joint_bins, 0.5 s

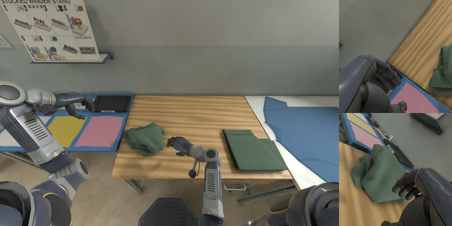R joints 66 -21 -52 98 47 -69 -86, 407 -21 207, 26 36 -90, 52 73 44, 55, tips 15 13 124, 21 83 126, 4 83 125, -12 83 122, -27 85 110. L joints 44 45 -5 101 47 -115 -32, 460 366 464, 8 -4 -100, -90 42 -9, 30, tips 14 -25 124, 21 -69 125, 4 -69 125, -13 -70 122, -28 -72 109. Torso joints 667. Base. Head 0 49. Camera 111 2 866, 66 0 -75, 0 -100 0

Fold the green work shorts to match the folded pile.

152 153 85 70 187 152 88 149 128 128 128 128 128 128 128 128 128 128 128 128 128 128 128 128 128 128 128 128 128 128 79 128 128 128 128 128 128 128 128 128 128 128 128 128 128 128 128 128 128 128 128 128
